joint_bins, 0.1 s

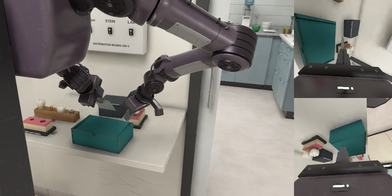R joints 42 57 -78 104 -36 -9 47, 423 -109 122, 19 54 -82, -94 34 0, 0. L joints 60 27 -111 113 -12 -84 30, 425 8 179, 75 -1 -66, 66 -1 75, 0. Torso joints 944. Base. Camera -463 -454 582, 89 27 -37, 30 -95 2

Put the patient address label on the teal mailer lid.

128 128 128 128 128 128 128 0 130 123 120 125 130 129 132 0 128 128 128 128
